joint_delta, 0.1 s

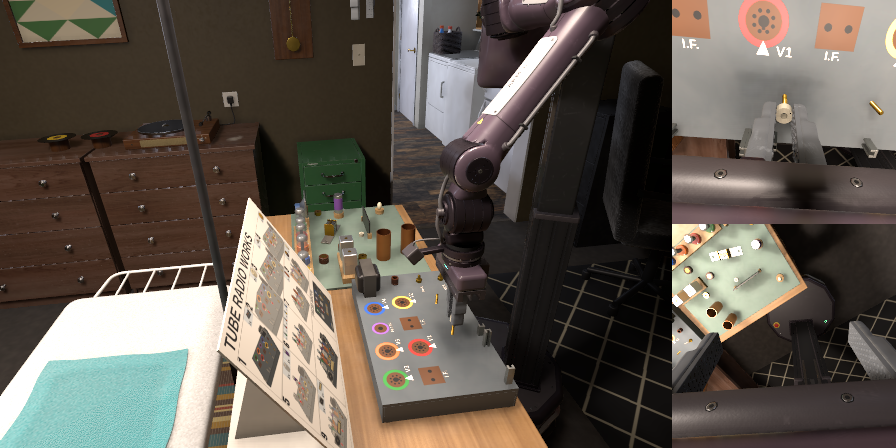R joints 148 -11 -117 70 -77 66 164, 436 88 574, 0 0 -100, 0 -100 0, 110. L joints 77 118 -128 90 -40 6 91, 85 628 92, 0 0 -100, 47 -88 0, 13. Torso joints 936. Base. Camera 41 1250 595, 35 -81 -46, -93 -38 -5

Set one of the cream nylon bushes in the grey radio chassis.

R501501501502499499501500 L503497492500507497503487 B500500500
